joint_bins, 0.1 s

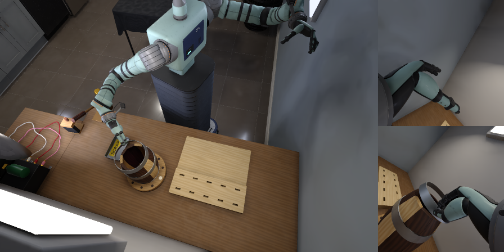R joints -51 18 74 127 103 -62 -5, 88 -600 286, 44 -20 -88, 78 -41 48, 0, tips 15 35 103, 17 48 104, 4 47 105. L joints 74 37 -27 92 87 -52 94, 539 -20 603, -4 -98 -22, -99 7 -15, 81, tips 13 10 103, 18 -89 104, 3 -89 105. Torso joints 382. Base. Camera 581 -717 1115, -31 37 -88, 82 57 -5

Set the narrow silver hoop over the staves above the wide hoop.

128 131 126 124 135 124 120 0 128 128 128 128 128 128 128 128 128 128 128 128 128 128 128 128 255 128 128 128 128 128 128 128 128 128 128 128 128 128
